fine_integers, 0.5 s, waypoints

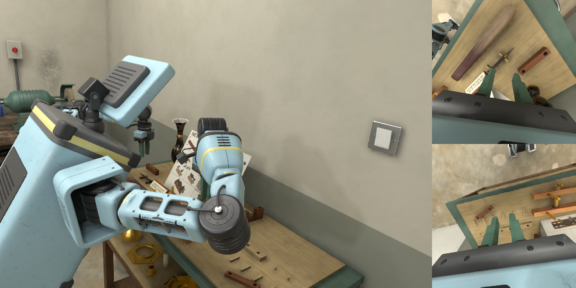R 362 -301 1037, 0 1 -100, 2 100 1, 22. L 501 409 927, 0 -1 -100, 85 52 -1, 36. Base. Camera -177 -1003 1487, 59 75 -30, 79 -60 7
36175,-30100,103735,-249,-31409,-81,2193,50086,40854,92654,15323,27340,-188,3600,0,0,0

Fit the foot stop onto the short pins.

36184,-30068,103708,-258,-31407,-52,2193,57441,46692,84680,22113,22184,-33,3600,-1,-3,-1
